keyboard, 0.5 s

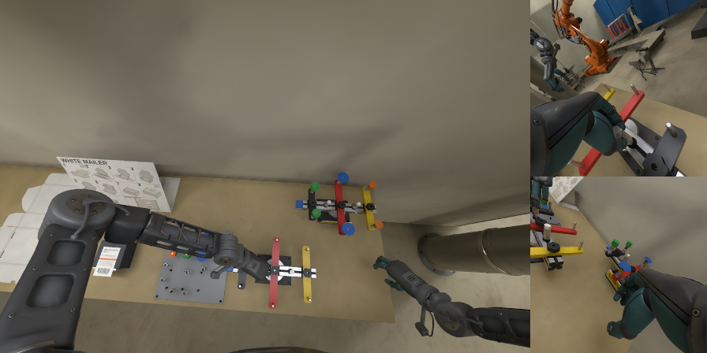R 427 783 -42, 0 100 1, -42 -1 91, 38, tips 15 20 124, 24 73 126, 6 74 125, -10 40 66. L -29 824 -31, 2 100 1, -88 2 48, 11, tips 15 -34 124, 23 -60 125, 6 -60 126, -10 -42 58. Base. Camera 1836, 0 92 40, 100 0 0

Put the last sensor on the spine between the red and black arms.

R> x1 L> a1 f14 s1 x2 thumb 0 6 1 index 0 -4 1 middle 0 -4 1
